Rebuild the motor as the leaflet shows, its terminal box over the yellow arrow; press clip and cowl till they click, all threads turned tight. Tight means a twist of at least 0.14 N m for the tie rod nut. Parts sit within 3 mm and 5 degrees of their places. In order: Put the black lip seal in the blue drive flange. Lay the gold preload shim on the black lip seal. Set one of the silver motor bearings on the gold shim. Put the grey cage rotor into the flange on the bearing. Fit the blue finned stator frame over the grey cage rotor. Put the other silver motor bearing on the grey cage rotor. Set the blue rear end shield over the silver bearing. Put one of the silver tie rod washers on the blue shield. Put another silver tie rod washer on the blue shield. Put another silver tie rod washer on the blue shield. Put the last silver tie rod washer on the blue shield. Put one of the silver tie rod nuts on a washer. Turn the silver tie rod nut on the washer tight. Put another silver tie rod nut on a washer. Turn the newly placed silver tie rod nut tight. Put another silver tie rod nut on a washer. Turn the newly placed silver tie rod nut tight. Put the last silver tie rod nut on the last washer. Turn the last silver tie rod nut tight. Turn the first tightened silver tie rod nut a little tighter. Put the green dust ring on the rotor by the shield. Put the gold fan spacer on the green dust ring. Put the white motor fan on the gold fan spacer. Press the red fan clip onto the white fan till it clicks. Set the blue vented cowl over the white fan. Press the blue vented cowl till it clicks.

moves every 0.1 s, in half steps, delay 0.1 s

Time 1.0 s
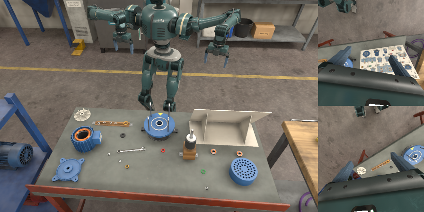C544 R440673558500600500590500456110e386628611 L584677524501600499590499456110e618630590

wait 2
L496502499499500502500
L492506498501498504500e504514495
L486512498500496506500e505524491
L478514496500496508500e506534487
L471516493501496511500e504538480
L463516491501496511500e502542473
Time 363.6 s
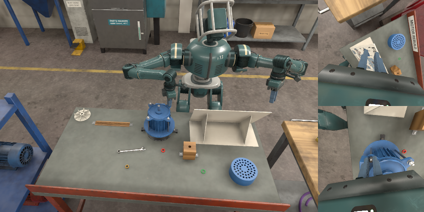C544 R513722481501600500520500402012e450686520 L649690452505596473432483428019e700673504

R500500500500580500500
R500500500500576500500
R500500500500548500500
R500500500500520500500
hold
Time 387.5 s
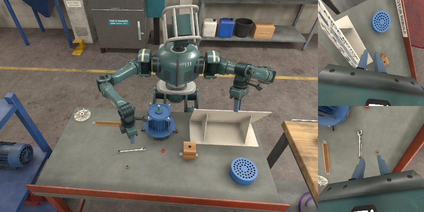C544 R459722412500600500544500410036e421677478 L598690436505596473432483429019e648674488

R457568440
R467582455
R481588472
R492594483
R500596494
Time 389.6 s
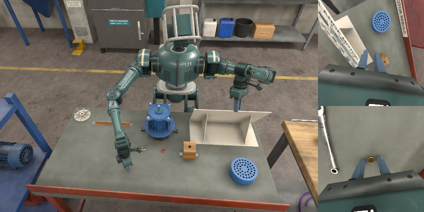C544 R450769401500600499544499410036e431698473 L598690436505596473432483429019e648674488

hold
hold
hold
hold
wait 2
R502468501
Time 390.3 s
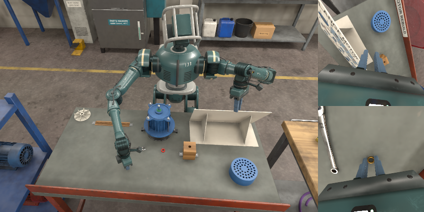C544 R450769401500600499544499410019e431698473 L598690436505596473432483429019e648674488

R502432501
R501408502
R505398506
R511398518
R522402531
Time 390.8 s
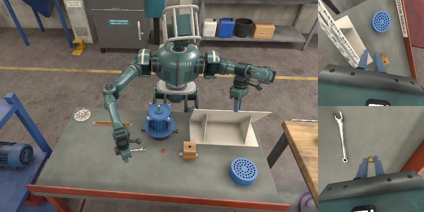C544 R451747402500600499544499410019e427690474 L598690436505596473432483429019e648674488

R534414547e472456519 Le500500500
R545424561
R552440572502500499500
R557450577
R558456580
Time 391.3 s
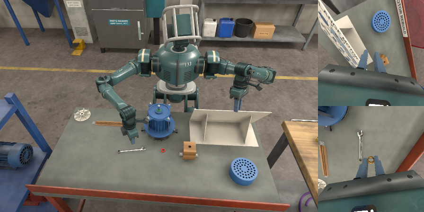C544 R462726418500600499544499410019e419679479 L598690436505596473432483429019e648674488

R559456582
R560458580
R560458580
R559456582
R559456582e509470496
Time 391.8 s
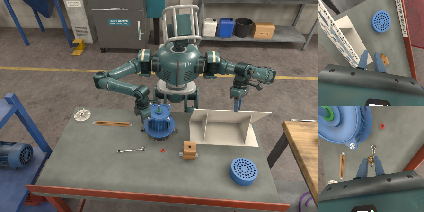C544 R478714441500600499544499410019e416675483 L598690436505596473432483429019e648674488

R560456580e514466494
R560456578
R556464573
R548476564
R535498546
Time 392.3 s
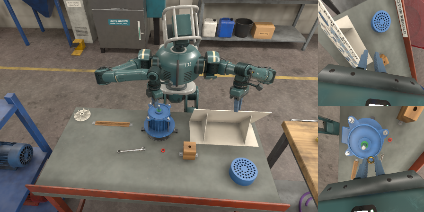C544 R492703462499600499544500410019e420666481 L598690436505596473432483429019e648674488

R520516525
R509516511
hold
R502500501
hold
hold
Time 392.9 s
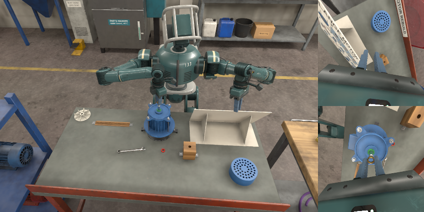C544 R496705468500600500544500410019e423665479 L598690436505596473432483429019e648674488

hold
R498510499
R498518499
R500522500
R500524500
R500530500
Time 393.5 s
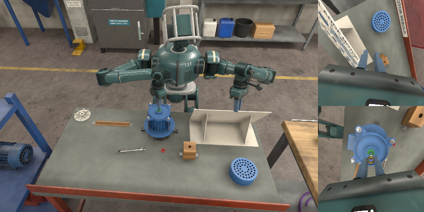C544 R496707468500600500544500410019e422667479 L598690436505596473432483429019e648674488

R500536500
R500536500
R500530500
R500522500
R500516500
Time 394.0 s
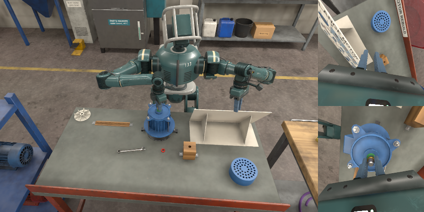C544 R496717468500600500544500410019e422672478 L598690436505596473432483429019e648674488

R500508500
hold
hold
R500506500500500500510
R500506500500500500509
hold
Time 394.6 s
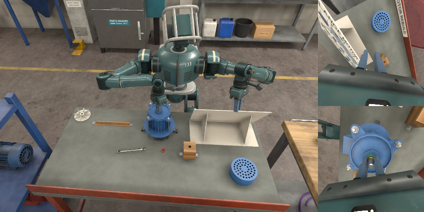C544 R496719468500600500544500410021e422673478 L598690436505596473432483429019e648674488

hold
R500482500e497484503
R500452500
R491434502500502500500
R473430507500506500500
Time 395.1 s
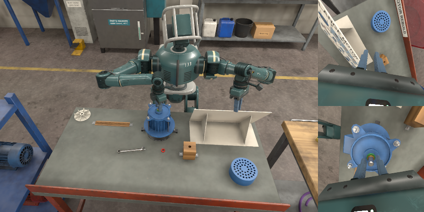C544 R496714468500600500544500410028e422670478 L598690436505596473432483429019e648674488

R445452515500510500500
R422496523500514500500
R409526527500516500540
R404536528500516500540
R405536526502516501540e435528602
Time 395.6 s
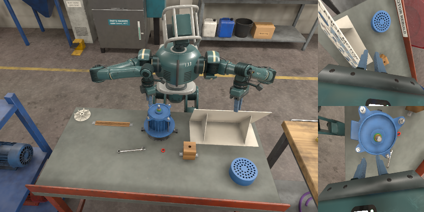C544 R480707472500600499534499406029e408670492 L598690436504596473432483429019e648674488

R405536526502518501532
R406536529500518500500
R406536529499516502500
R405534526499516502500
R405536526501518502500
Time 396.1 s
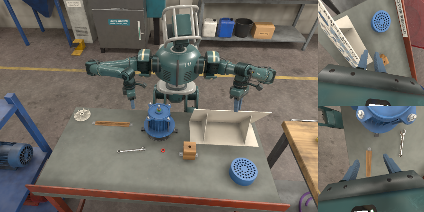C544 R453717479501600499519499402070e393679523 L598690436504596473432483429019e648674488

R407536527502518501500
R404536528500516500500
R407534527499516502500
R407534527499518502500e514506579
R405536526500518500500e517506572
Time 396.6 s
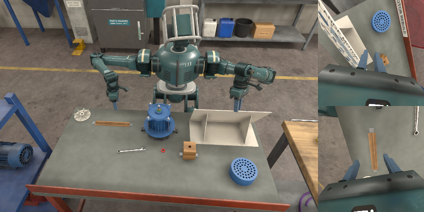C544 R427727486500600500503500400070e393682553 L598690436504596473432483429019e648674488

R405536526500516500500e516502559
R404536528499516502500e515498548
R407534527499518502500e514498537
R407534527500518500500e509500526
R407536527500516500500e507500519
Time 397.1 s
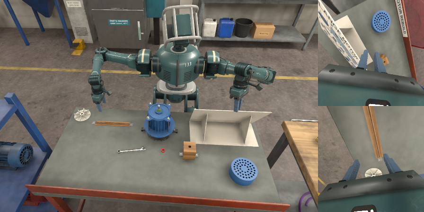C544 R400737493500600500486500401070e398683569 L598690436504596473432483429019e648674488

R404536528499516502500e503500511
R407534527499518502500e499500502
R407536527499518502500e495500494
R407536525499516502500e493502488
R416536523500514500500e491502483
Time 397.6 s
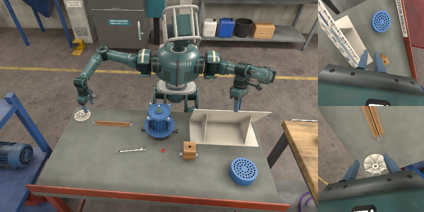C544 R374747500500600499470500405070e399683571 L598690436504596473432483429019e648674488

R434534518500512500500e489502480
R455534512499508502500e491502483
R476536505501504502500e494504486 Le500498500
R489530503
hold
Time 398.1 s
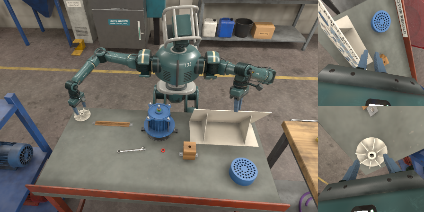C544 R357757504500600500461500408070e397684566 L598690436505596473432483429019e648674488

hold
hold
R500500500
R500504500
R501518498
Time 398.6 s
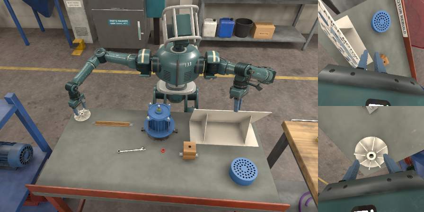C544 R357759504500600500461500408070e396684566 L598690436505596473432483429019e648674488

R501532498498498499500
R501538498
R500534500500498500500
R500522500
hold
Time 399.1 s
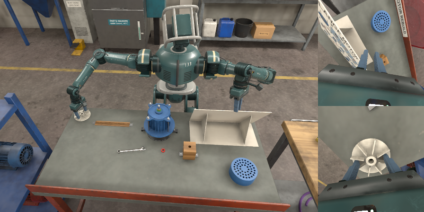C544 R357767504500600500462500407070e396684563 L598690436505596473432483429019e648674488

hold
R500498500500500500481
hold
hold
hold
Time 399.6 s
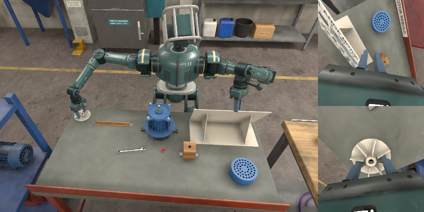C544 R357768504500600500462500407055e395684563 L598690436505596473432483429019e648674488

hold
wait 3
R500474500
R502450499
R520444495e510500524
R539448488e509502526
